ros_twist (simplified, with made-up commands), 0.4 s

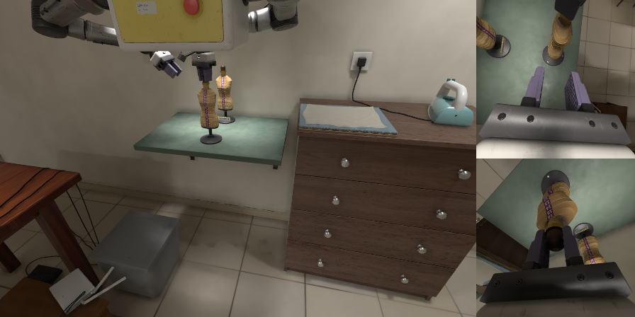R 349 102 1119, 0 0 -100, 41 91 0, 24. L 360 247 1137, -1 -70 -71, -100 1 0, 35. Base. Camera -642 -305 1340, 83 23 -51, 25 -97 -3

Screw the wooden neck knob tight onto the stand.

right_twist: {linear: {x: 0.001, y: 0.002, z: 0.000}, angular: {x: 0.00, y: 0.00, z: -1.37}}
right_gripper: {position: 0.035}
left_twist: {linear: {x: 0.000, y: 0.000, z: 0.000}, angular: {x: 0.00, y: 0.00, z: 0.00}}
left_gripper: {position: 0.035}
cmd_vel: {linear: {x: 0.000, y: 0.000}, angular: {z: 0.000}}
